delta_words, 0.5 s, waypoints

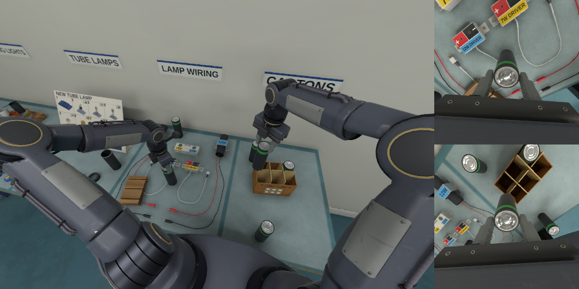R 177 492 411, 0 100 0, 64 0 -77, 48. L -228 656 423, 0 100 0, 64 0 -77, 49. Base. Camera 799, 0 77 64, 100 0 0

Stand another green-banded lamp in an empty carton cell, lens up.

R right 94 down 6 away 34 cw 1 close 7 L near 1 tipaway 0 close 6 B500500500
